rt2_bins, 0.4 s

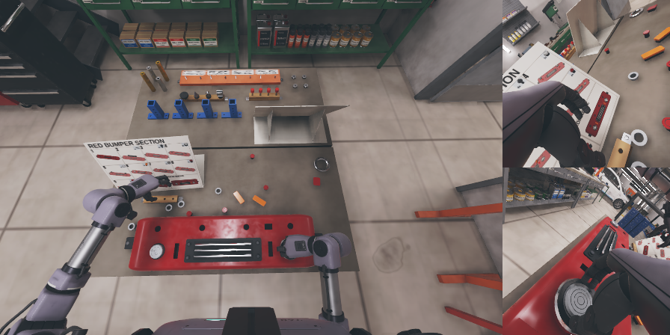R 156 -164 81, -1 2 -100, -11 99 2, 53, tips 15 13 124, 24 82 126, 5 80 126, -11 40 66, -27 37 59. L 390 391 142, 2 -2 -100, -82 57 -3, 64, tips 15 -8 124, 24 -86 125, 5 -86 126, -11 -40 66, -27 -37 59. Base. Head 0 69. Camera 216 0 875, 36 0 -93, 0 -100 0

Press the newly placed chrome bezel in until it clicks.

0 128 128 121 128 128 128 115 128 128 128 128 128 128 128 128 128 128 128 128 128 128 128 128 128 128 128 128 128 85 128 128 128 128 128 128 128 128 128 128 128 128 128 128 128 128 128 128 128 128
